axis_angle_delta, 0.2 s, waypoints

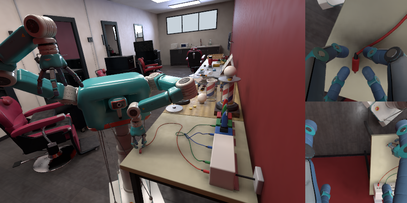R 365 -205 438, 0 0 -100, 0 100 0, 126, tips 0 -73 123, 72 0 123, 0 72 123, -72 0 123. L 300 71 36, 3 0 -100, -54 84 -2, 31, tips 0 22 123, 23 0 123, 0 -23 123, -22 0 123. Base. Camera 1017 -28 574, -90 25 -37, 30 95 -9

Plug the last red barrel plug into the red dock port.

right position: 0.0 0.0 0.0
left position: -0.1 0.0 -1.3; rotation: 0.00 0.02 1.00 2.5; gripper: 2.3; thumb: 0.0 -0.5 -0.2; index: -0.8 0.0 -0.3; middle: 0.0 0.8 -0.3; ring: 0.8 0.0 -0.3
base: 0.0 0.0 0.0
